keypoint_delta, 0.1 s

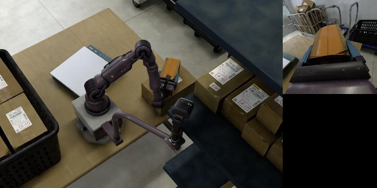R 112 1483 1175, 30 8 95, 95 0 -30, 81. Camera 1693, -1 81 58, 100 2 0

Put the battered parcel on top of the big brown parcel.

R500502500514500495486500505
